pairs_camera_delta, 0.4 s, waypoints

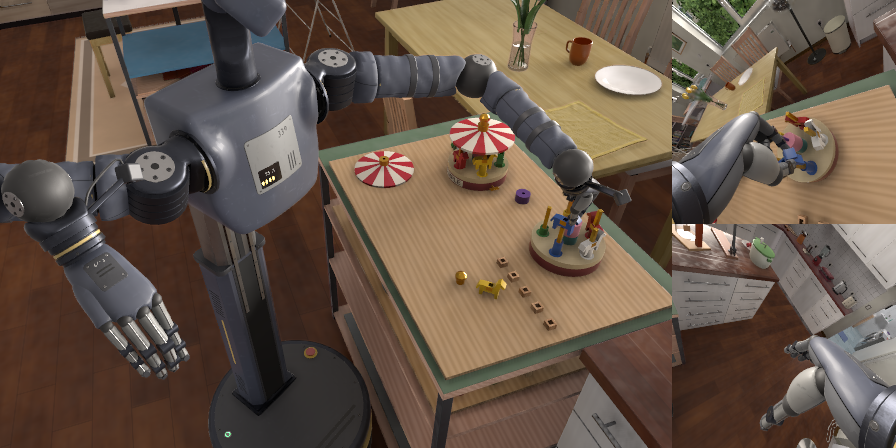R -241 141 720, 5 74 67, 76 40 -51, 96, tips 15 -12 123, 21 106 124, 4 106 125, -13 107 122, -28 104 102. L 546 -16 1258, 1 71 71, -71 50 -49, 5, tips 16 -31 124, 16 -59 125, 7 -45 63, -10 -43 56, -22 -42 51. Base. Camera 1903, -5 -74 -67

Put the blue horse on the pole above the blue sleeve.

R: position x=+0 y=+0 z=+0 | L: position x=+2 y=+3 z=+5 rotation rx=+1.0 ry=-2.2 rz=-0.3 grip=-5 thumb thumb_x=+1 thumb_y=-11 thumb_z=-3 index index_x=+2 index_y=+11 index_z=-4 middle middle_x=+0 middle_y=+0 middle_z=+0 ring ring_x=+0 ring_y=+0 ring_z=+0 little little_x=+1 little_y=+1 little_z=+1 | base forward=+0 left=+0 turn_left=+0.0
